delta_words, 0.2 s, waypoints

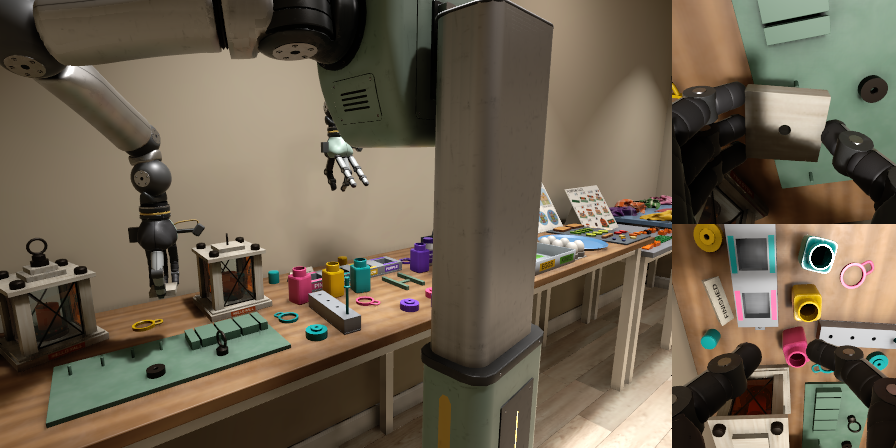R 6 96 1166, 1 100 0, 61 -1 -80, 29, tips 0 -24 145, 23 102 129, 0 23 146, -23 101 131. L -385 274 786, -1 100 0, 32 0 -95, 47, tips 0 33 145, 23 -32 146, 0 -32 146, -23 -32 146. Base. Camera 426, 0 18 98, 100 2 0

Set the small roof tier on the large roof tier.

R right 0 tipaway 0 open 1t500499500i500499500m500500500r500503497 L right 18 up 53 away 94 ccw 7 close 14t500489498i500506499m500506499r500506499 B500500500
